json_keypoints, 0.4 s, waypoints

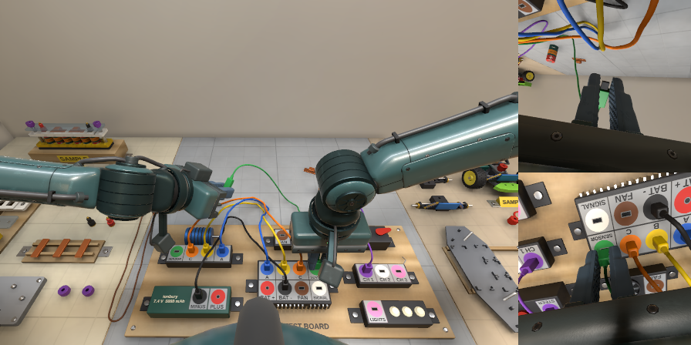R 336 -106 866, 1 -1 -100, 0 100 -1, 12. L 457 70 924, 60 -46 -65, 61 79 0, 12. Base. Head 0 43. Camera 112 0 1296, 73 0 -68, 0 -100 0
{"right": {"points": [334.3, -105.1, 986.1, 335.6, -122.2, 866.3, 335.5, -90.3, 866.0]}, "left": {"points": [384.9, 126.2, 1001.7, 467.2, 83.1, 924.1, 447.7, 57.8, 924.1]}, "base": [0.0, 0.0, 0.000], "head": [0.000, 0.752]}

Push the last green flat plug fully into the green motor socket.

{"right": {"points": [334.7, -105.2, 974.3, 335.6, -116.2, 854.4, 335.6, -96.2, 854.2]}, "left": {"points": [385.3, 126.1, 1001.7, 463.9, 78.2, 924.0, 451.6, 62.4, 923.9]}}
